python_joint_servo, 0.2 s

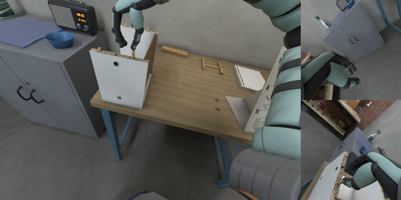R joints 134 83 -82 113 132 -82 52, 484 -154 238, 0 0 -100, 82 57 0, 15, tips 12 26 104, 20 54 105, 6 54 105. L joints 22 131 -61 74 -8 68 73, 371 657 67, -1 1 -100, -95 32 1, 16, tips 12 -25 105, 20 -54 105, 5 -54 105. Torso joints 143. Base. Head -30 35. Camera 204 -43 369, 53 -41 -74, -48 -87 13
right.servo_j([2.338, 1.455, -1.424, 1.968, 2.306, -1.432, 0.904])
right.gripper.move(0.015)
right.move_thumb(0.012, 0.026, 0.104)
right.move_index(0.020, 0.054, 0.105)
right.move_middle(0.006, 0.054, 0.105)
left.servo_j([0.378, 2.293, -1.061, 1.300, -0.135, 1.178, 1.279])
left.gripper.move(0.016)
left.move_thumb(0.012, -0.025, 0.105)
left.move_index(0.020, -0.054, 0.105)
left.move_middle(0.005, -0.054, 0.105)
torso.move(0.143)
base.move(0.000, 0.000, 0.000)
head.move(-0.521, 0.612)

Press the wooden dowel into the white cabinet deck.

right.servo_j([2.318, 1.460, -1.427, 1.987, 2.279, -1.407, 0.902])
right.gripper.move(0.016)
right.move_thumb(0.013, 0.025, 0.104)
left.servo_j([0.375, 2.292, -1.053, 1.297, -0.139, 1.179, 1.284])
left.move_thumb(0.013, -0.025, 0.105)
head.move(-0.520, 0.612)
